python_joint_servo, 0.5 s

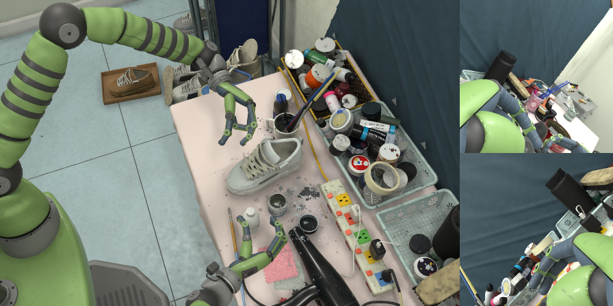R joints 36 53 37 131 -26 -55 41, 627 -50 916, 39 91 -16, 92 -40 -2, 66, tips 15 0 145, 23 82 144, 6 82 144. L joints 11 39 -1 90 -116 -70 123, 637 137 1017, -43 -82 -37, -86 49 -10, 21, tips 16 -15 147, 15 -67 144, 6 -34 78. Torso joints 416. Camera 470 -564 2106, 11 52 -85, 94 -32 -7
right.servo_j([0.630, 0.922, 0.649, 2.284, -0.451, -0.965, 0.720])
right.gripper.move(0.066)
right.move_thumb(0.015, 0.000, 0.145)
right.move_index(0.023, 0.082, 0.144)
right.move_middle(0.006, 0.082, 0.144)
left.servo_j([0.197, 0.685, -0.021, 1.572, -2.031, -1.217, 2.145])
left.gripper.move(0.021)
left.move_thumb(0.016, -0.015, 0.147)
left.move_index(0.015, -0.067, 0.144)
left.move_middle(0.006, -0.034, 0.078)
torso.move(0.416)

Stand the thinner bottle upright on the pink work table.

finish()
